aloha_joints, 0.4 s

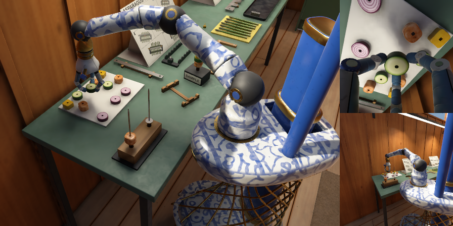R joints -117 -65 -123 62 -53 75 30, 536 -369 892, 0 -2 -100, 73 -68 1, 38, tips 0 -27 146, 24 14 146, -23 13 146. Torso joints 520. Base. Camera 518 673 1676, -22 -70 -68, -96 27 3
[-2.046, -1.142, -2.149, 1.087, -0.921, 1.317, 0.531, 0.27, 0.000, -0.027, 0.146, 0.024, 0.014, 0.146, -0.023, 0.013, 0.146, 0.520, 0.000, 0.000, 0.000]

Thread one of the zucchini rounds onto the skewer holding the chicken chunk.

[-1.948, -0.941, -2.042, 1.397, -0.845, 1.313, 0.578, 0.17, 0.000, -0.018, 0.143, 0.012, 0.007, 0.141, -0.011, 0.007, 0.141, 0.520, 0.000, 0.000, 0.000]
